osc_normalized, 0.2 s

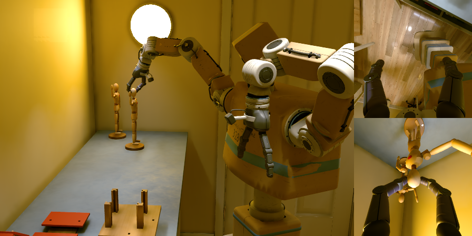R 276 -833 303, 22 -45 -87, 91 43 1, 22, tips 0 -18 144, 0 21 146. L 229 264 294, 0 0 -100, 0 -100 0, 126, tips 0 75 146, 0 -74 147. Base. Camera 769 1135 660, -34 -91 -24, -94 34 1

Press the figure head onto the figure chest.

[0.005, 0.000, -0.019, -0.004, -0.011, -0.090, 0.89, 0.000, 0.000, 0.000, 0.000, 0.000, 0.000, 0.000, 0.000, 0.000, 0.000, 0.000, 0.000, -1.00, 0.000, 0.000, 0.000, 0.000, 0.000, 0.000, 0.000, 0.000, 0.000]
